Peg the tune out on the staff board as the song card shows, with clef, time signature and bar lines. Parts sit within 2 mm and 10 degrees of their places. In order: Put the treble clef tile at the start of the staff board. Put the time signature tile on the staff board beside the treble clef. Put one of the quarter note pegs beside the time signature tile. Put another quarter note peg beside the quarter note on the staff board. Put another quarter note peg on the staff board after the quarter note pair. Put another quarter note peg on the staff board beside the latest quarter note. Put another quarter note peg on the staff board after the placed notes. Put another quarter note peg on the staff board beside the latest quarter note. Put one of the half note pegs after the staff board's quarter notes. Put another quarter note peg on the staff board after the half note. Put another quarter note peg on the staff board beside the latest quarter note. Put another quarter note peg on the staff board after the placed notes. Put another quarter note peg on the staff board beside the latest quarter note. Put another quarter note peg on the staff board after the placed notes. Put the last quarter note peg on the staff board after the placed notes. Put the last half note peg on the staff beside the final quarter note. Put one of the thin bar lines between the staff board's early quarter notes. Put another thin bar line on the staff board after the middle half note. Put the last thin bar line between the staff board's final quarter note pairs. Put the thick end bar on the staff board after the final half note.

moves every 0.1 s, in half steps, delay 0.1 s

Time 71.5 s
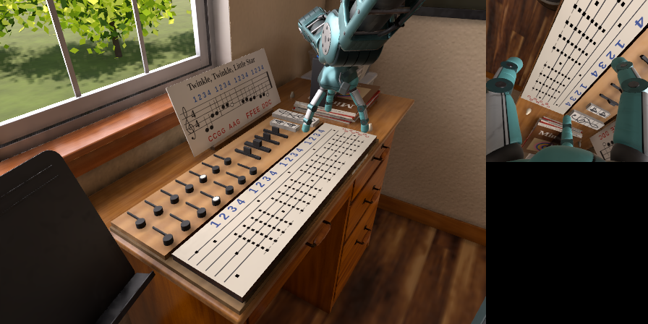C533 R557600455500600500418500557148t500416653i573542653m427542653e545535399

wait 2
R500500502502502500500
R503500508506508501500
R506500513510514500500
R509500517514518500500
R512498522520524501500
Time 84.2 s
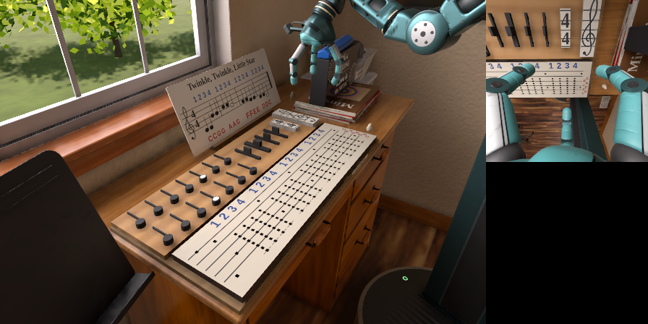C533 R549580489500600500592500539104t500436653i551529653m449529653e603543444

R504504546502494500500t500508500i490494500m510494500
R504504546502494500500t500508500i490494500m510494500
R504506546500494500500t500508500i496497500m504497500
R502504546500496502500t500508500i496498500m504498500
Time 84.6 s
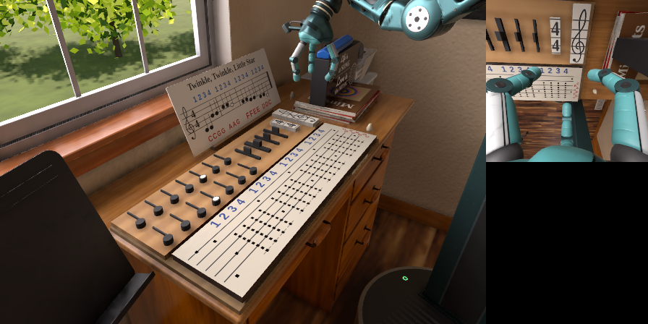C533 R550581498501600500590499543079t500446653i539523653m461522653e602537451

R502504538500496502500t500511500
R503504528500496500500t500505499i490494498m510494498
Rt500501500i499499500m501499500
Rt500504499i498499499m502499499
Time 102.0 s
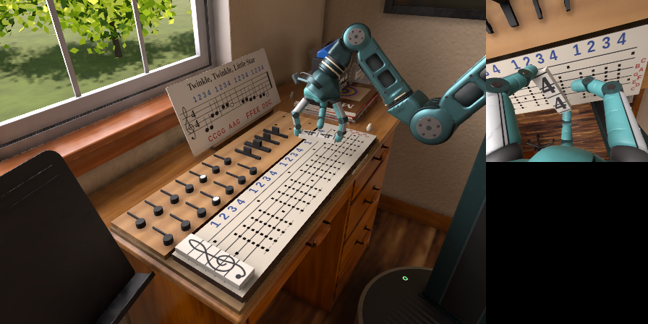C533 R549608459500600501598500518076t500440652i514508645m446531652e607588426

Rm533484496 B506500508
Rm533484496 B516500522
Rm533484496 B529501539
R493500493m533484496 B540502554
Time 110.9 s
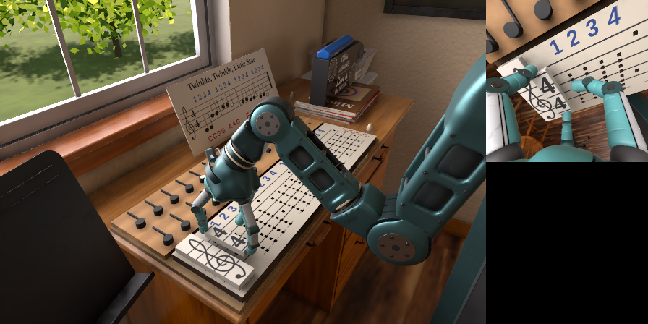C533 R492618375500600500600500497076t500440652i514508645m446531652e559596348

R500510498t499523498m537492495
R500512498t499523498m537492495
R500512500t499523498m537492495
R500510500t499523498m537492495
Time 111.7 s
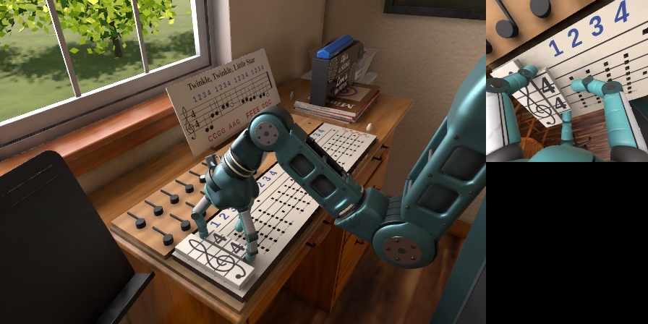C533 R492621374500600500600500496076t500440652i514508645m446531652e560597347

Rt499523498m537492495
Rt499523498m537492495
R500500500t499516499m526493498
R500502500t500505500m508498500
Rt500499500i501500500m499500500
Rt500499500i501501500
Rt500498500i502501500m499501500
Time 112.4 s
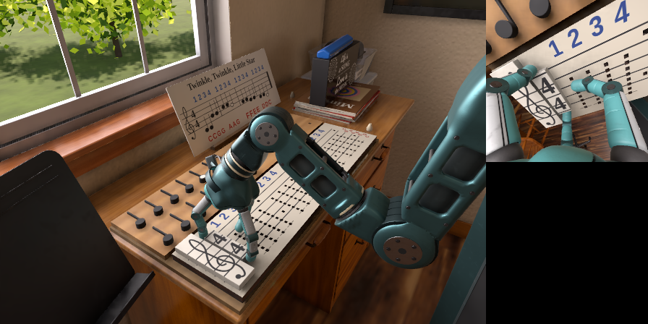C533 R492622375500600500600500496079t500438652i514508645m444532652e560597347

Rt500498500i503502500m499501500
Rt500496500i509505503m496502500
Ri517510505m496502500
R500496500t500499500i522513506m498501500
R500482500t500503500i523513504m501499500
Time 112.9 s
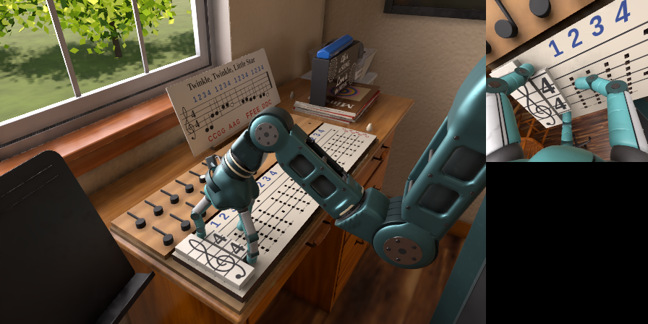C533 R492622374500600500600500496091t500434652i523514648m441534652e560597347

R500470500t500505500i519511502m503498500
R500468500t500505501i513507501m504498501
R500472500t500505500m504498500
Rt500503500m504498500
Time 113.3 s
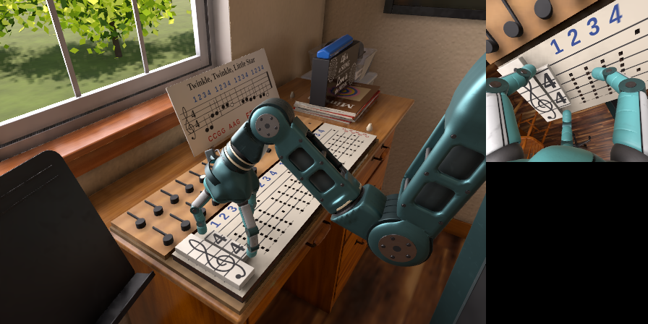C533 R492617374500600500600500496106t500438652i548528652m443533652e558596348

R500494500m504498500
Rm503498500
hold
R500498500t500502500i497498500m503498500
R500486500t500508500i493496500m507496500
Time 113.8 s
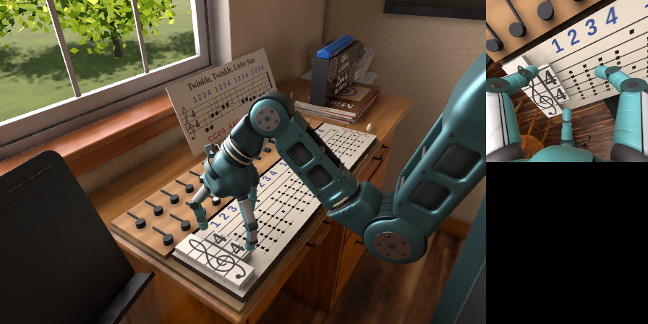C533 R492615374500600500600500496102t500441652i550529653m448530652e557596349

R500476500t500511500i490494500m511494500
R496480501t500509500i490494500m511494500
R492492499500502500500t500509500i490494500m511494500
R480498499t500511500i490494500m510494500
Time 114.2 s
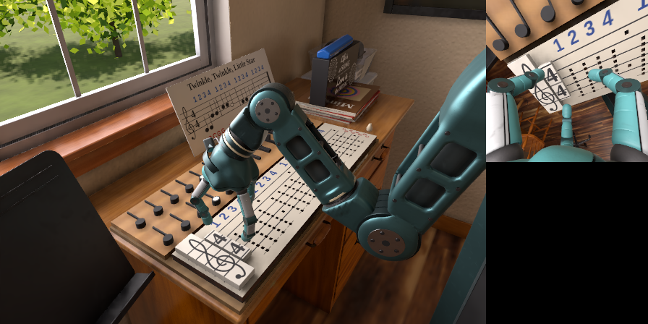C533 R492612375500600500600500496078t500452652i540523653m459524652e555595350

R469500499500502500500t500511500i489494500m510494500
R460500501500502500500t500511500i489494500m510494500
R455500499500502500500t500512500i489494500m510494500
R451498500500502502500t500511500i495497500m509495500
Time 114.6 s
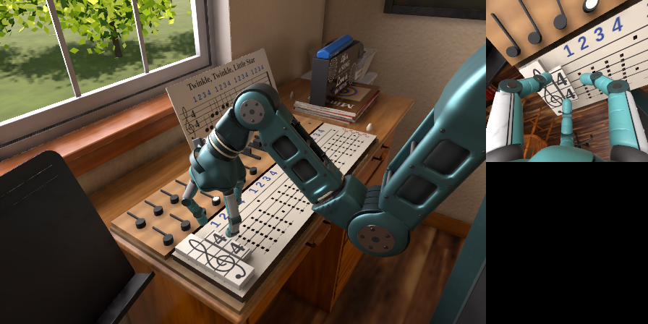C533 R485612374500600500600500495050t500466652i527516653m471517652e551594351

R451500498500504502500t500505500i496498500m504497500
R451500498i498499499
R451500498500502500500t500504498i492495497m506496497
R451500500500502500500t500502500i499499500m501499500
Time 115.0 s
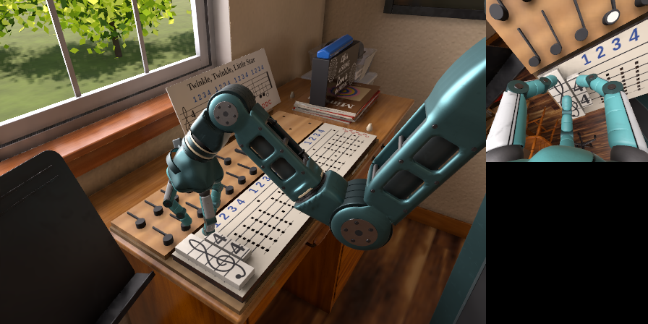C533 R474611374500600500600500493034t500474652i521512652m478513652e542591353

R451500500t500503500i496498499m504498499
R451500500500502502500t500506498i492496497m508495497
R453502498500504502500t500499501i502501501m499501501
R459510499
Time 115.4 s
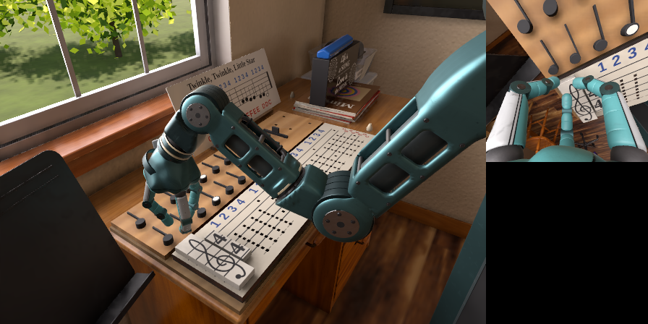C533 R465612374500600500600500491022t500479651i515509650m484509650e537588353

R467520499500502500500
R478524500500502500500
R488526500
R496520501
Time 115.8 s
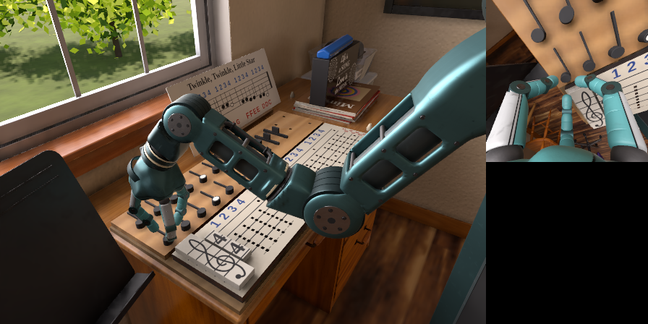C533 R459616374500600500599500489033t500475653i521512653m479512652e533586353

R500514500
R500508500
R500506500
hold
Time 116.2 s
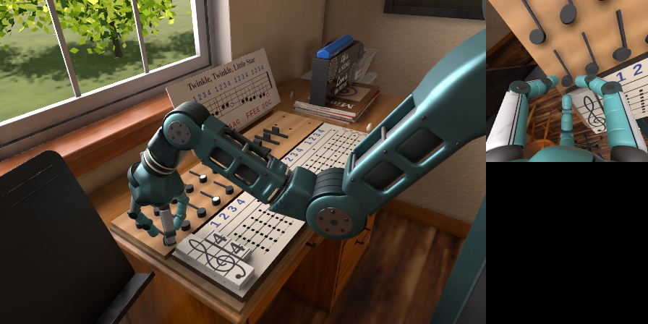C533 R459618374500600500599500489033t500475653i521512653m479512652e534587353

hold
R500502500t500501500i499500500m501500500
R500514500500502500500t500507500i496497500m505497500
R498524502t500506500m509495500
R498520502t500506500i495497500m505497500
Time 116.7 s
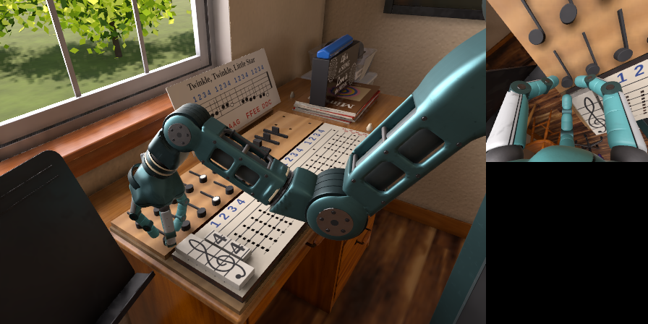C533 R459620374500600500599500488027t500479653i519511653m481511653e534587353

Rt500506500i495497500m505497500
Ri495497500
Rt500504498i495497497m506497497
Rt500507496i490494494m511494494
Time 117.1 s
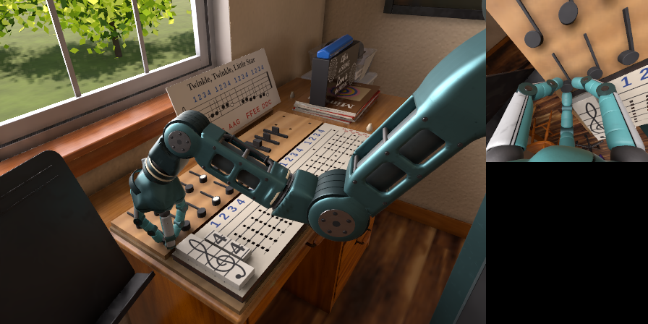C533 R458622374500600500599500488018t500484653i515509653m486508653e535587353

Rt500508495m511493493
R500488500
R502472500t500510495i488493493m513492493
R506462499t500511495i487492492m514492492
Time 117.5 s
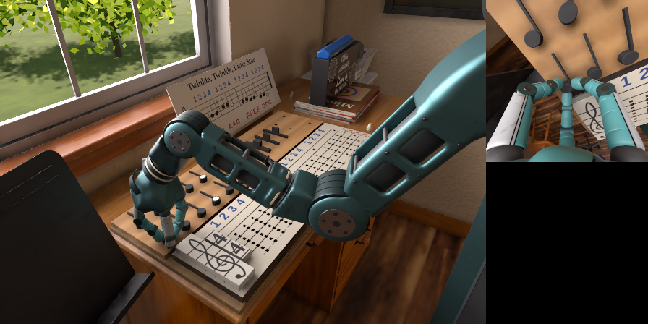C533 R459621374500600500599500488015t500484652i514508652m487507652e534587353

R516462497t500507497i491495495m510494495
R537466494
R561470490500500500500
R585482488t500508496m511494494
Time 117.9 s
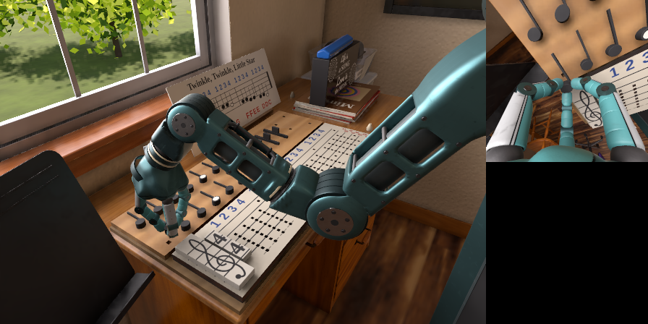C533 R462614374500600500599500488015t500484652i514508652m487508652e535587353

R597492486500498500500t500509495i489494494m512493493
R603498485500498500500t500510495i488493493m514492492
R605500485t500511495i487492493
R605502485
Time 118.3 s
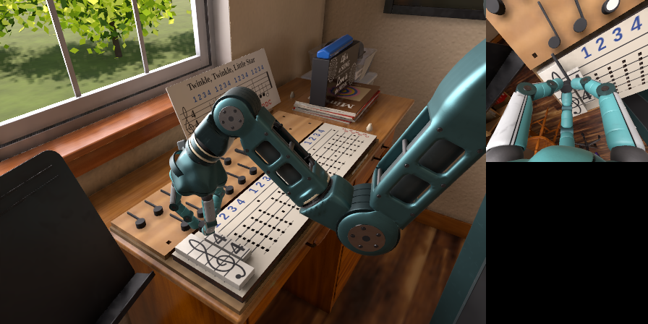C533 R481611371499600500599501489015t500484652i514508652m487507652e548593350

R603502485500498500500
R591508485
R575516490
R550524494
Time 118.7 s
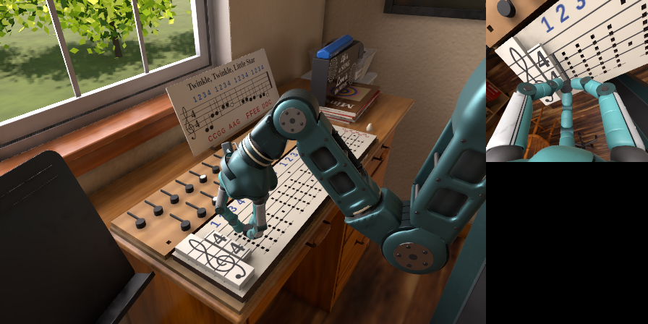C533 R501612368498600500599502490015t500484652i514508652m487507652e565598344

R528526495
R510522498
R504516499
R500508500
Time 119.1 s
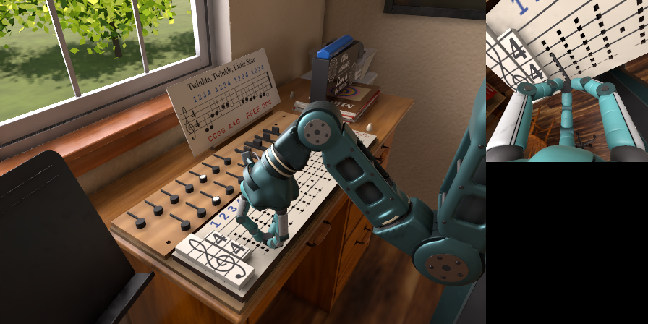C533 R508617367498600500599502490015t500484652i514508652m487507652e574599340

R500504500
hold
R500502500
hold
hold
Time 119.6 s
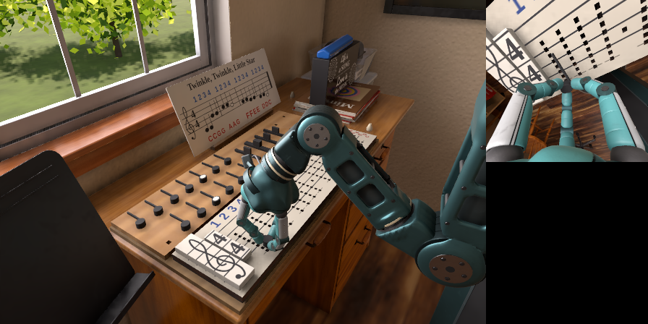C533 R508618367498600500599502490015t500484652i514508652m487507652e575599340

hold
R498502498
R498506498
R498508498
R500510500
R500512500m514491492
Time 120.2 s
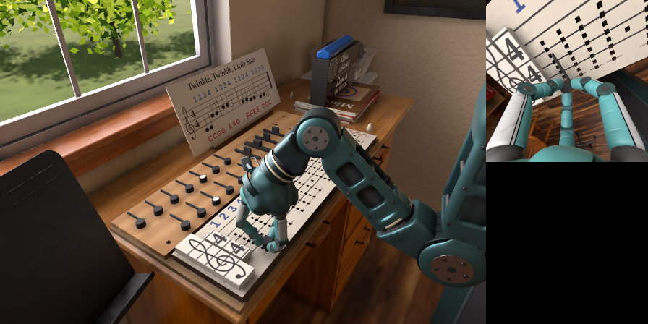C533 R508619367498600500599502490015t500484652i514508652m487507652e575599339

R500514500
R500512500
hold
R500504500
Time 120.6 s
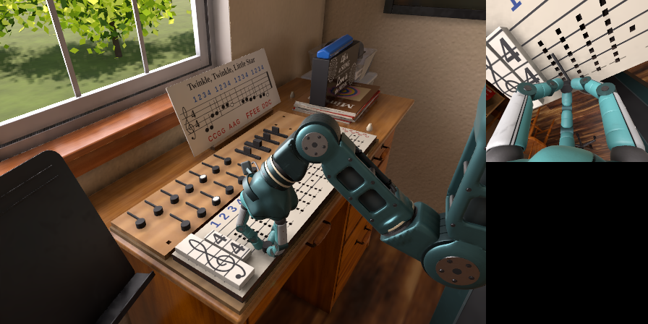C533 R508621367499600500599501490015t500484652i514508652m487507652e576599339

hold
hold
R500502500t500509496i489493494m513492493
Rt500504498i495497498m506496497
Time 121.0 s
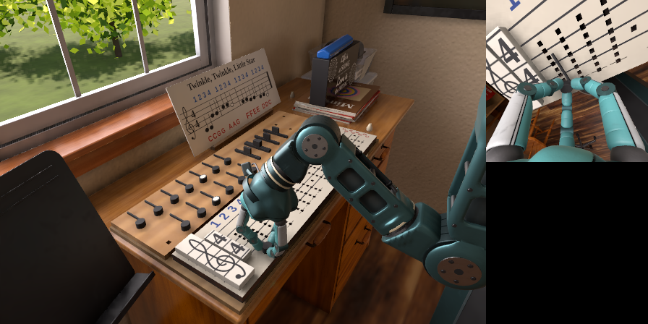C533 R508622367498600500599502490015t500484652i514508652m487507652e577599339

Rt500499500i501500500m499500500
hold
Rt500499500i501501500m499501500
R500498500t500498500i502501500m498501500
R500486500t500496500i503502500m497502500
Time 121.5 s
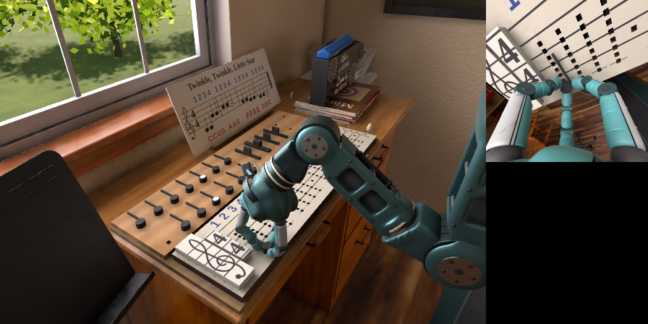C533 R508622367499600500599501490020t500482652i516509652m485509652e577599339

R498472500t500493500i506503500m493504500
R494464503
R485462507500502500500t500497500
R468466513
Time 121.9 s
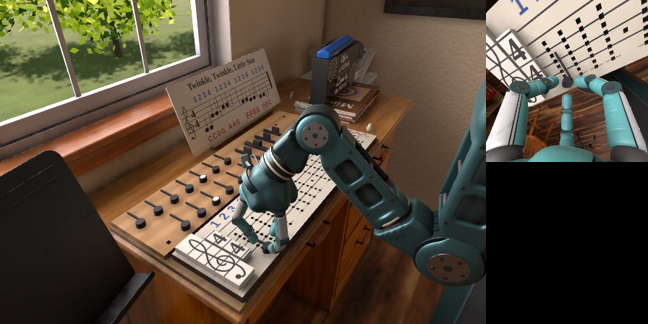C533 R507616367498600500599502490032t500475652i521512652m479512652e574599340

R449472521498504500500
R430484530
R418494534500504498500
R412498535
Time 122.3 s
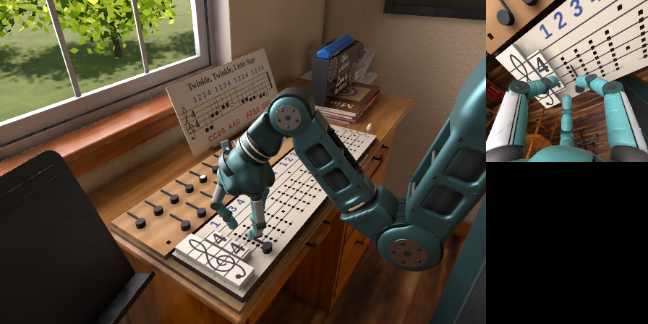C533 R494612373499600499599501487034t500475652i522513652m478512652e558596348

R412498535500504500500
R413498537
R415502536502504500500
R424510533502504500500
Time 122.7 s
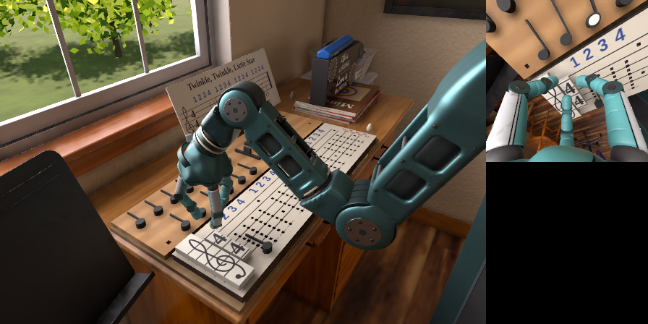C533 R478611379500600499599500485034t500475652i522513652m478512652e546592353

R437520527
R458526517500504502500
R477526508
R490520504
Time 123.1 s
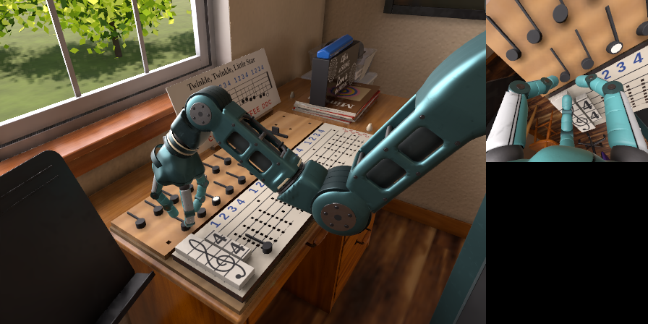C533 R466616384500600500598500482034t500475652i522513652m478512652e537588357

R498514500
R500510500
hold
R500502500
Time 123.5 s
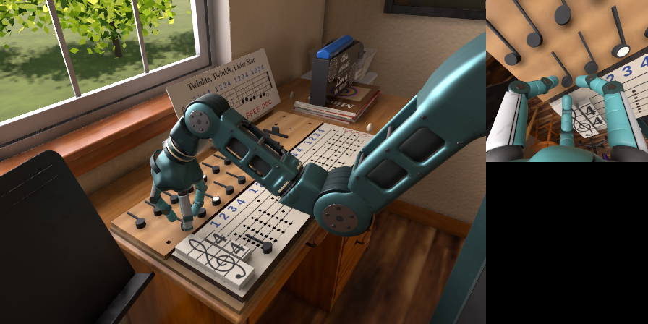C533 R466618384500600500598500482034t500475652i522513652m478512652e538588356

hold
hold
R500514500500502500500t500505500i496498500m504498500
R500528500t500510500i491495500m509495500
R500524500t500502499i497498499m503498499
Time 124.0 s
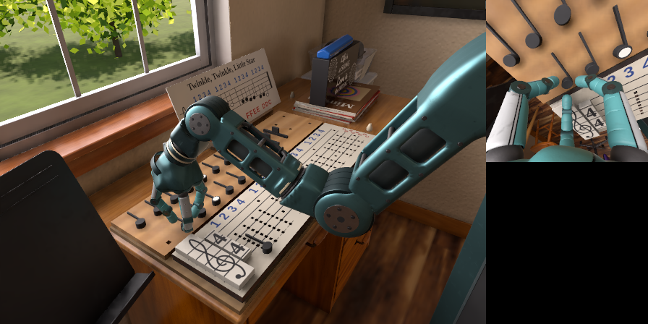C533 R466620384500600500598500481029t500478652i520512652m480512652e538588356

Rt500506497i492495496m508495496
Rt500504500i498499500m503498500
Rt500502502m501499502
Rt500499500i499500500m501500500
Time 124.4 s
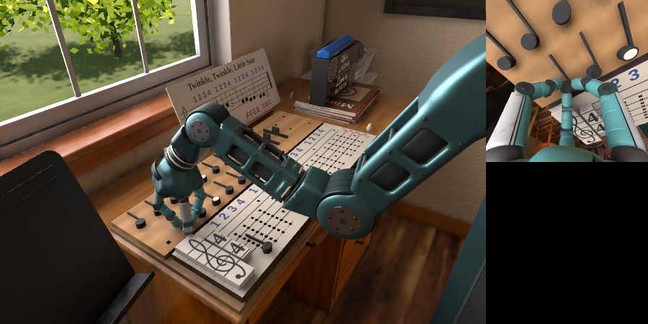C533 R466622384500600500598500481018t500483652i515509652m485509652e539589356

R500500500t500503497i493496496m507496495
R500488500t500509494i488493492m513493491
R500474500m511494493
R506464499t500508496i490494494
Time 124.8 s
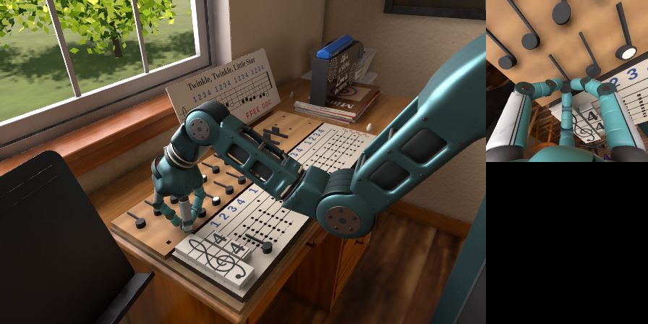C533 R466621384500600500598500481015t500483651i513508650m487507650e539589356

R515462495
R535464490i491495495
R557470487m510494495
R578480481
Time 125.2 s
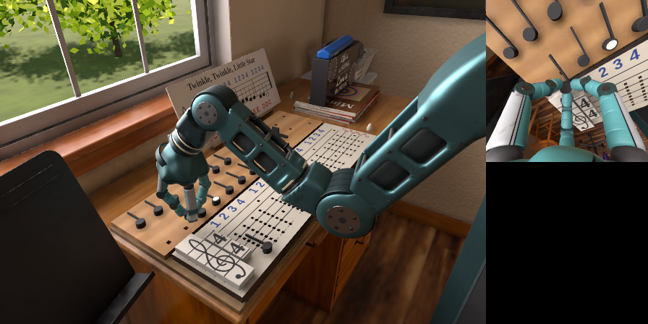C533 R471613383499600500598501481015t500483651i513508650m487507650e539589356

R592490479500498500500
R600498477
R599500475
R597500476500500500500
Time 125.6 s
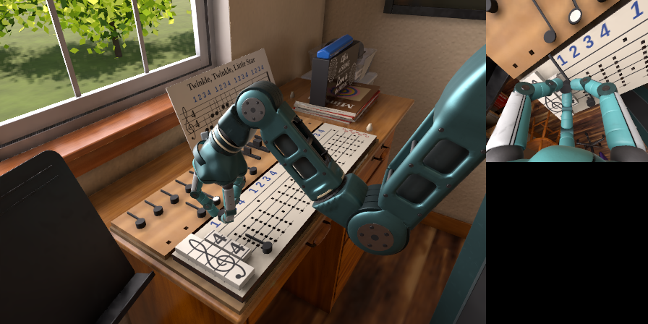C533 R492611378499600500598501482015t500483651i513508650m487508650e555595350

R594502478
R586510480
R570516482498498498500
R547522488
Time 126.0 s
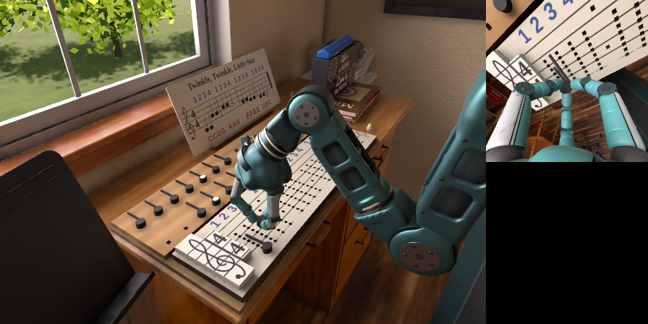C533 R508612374498600500598502482015t500483651i513508650m487508650e567598345

R526524496500500500500
R510522498
R502516500
R500510500
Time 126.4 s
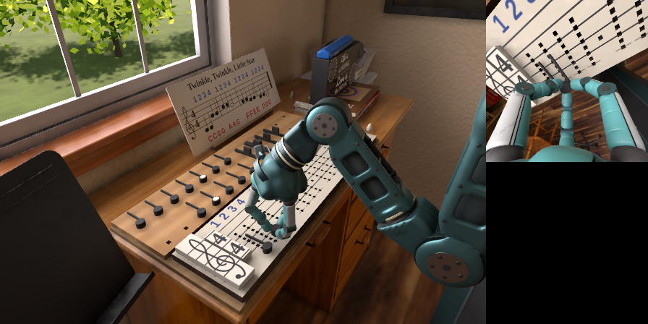C533 R513617373498600500598502483015t500483651i513508650m487508650e575599340

R500506500
hold
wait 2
R500500500
R500504500
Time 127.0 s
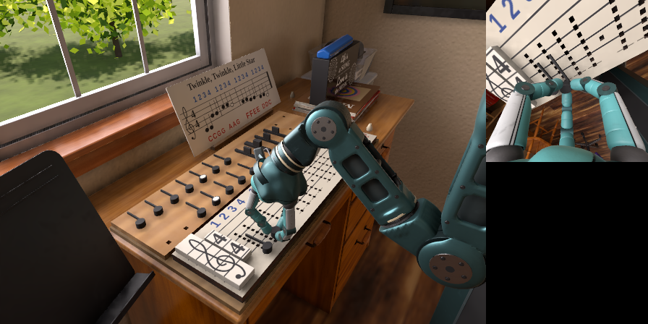C533 R513618373498600500598502483015t500483651i513508650m487508650e576599339

R502508498
R502510498
R500512500
R500514500
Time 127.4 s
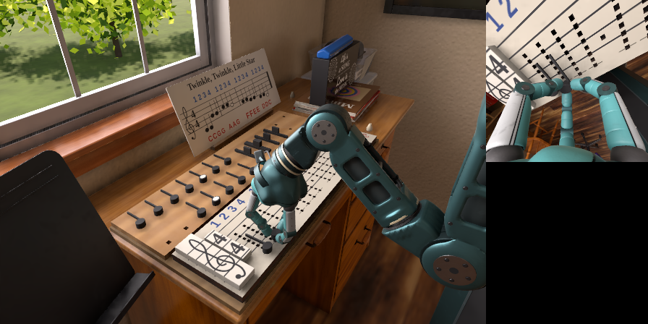C533 R513619373498600500598502483015t500483651i513508650m487508650e577599339

R500514500
R500510500
hold
R500502500
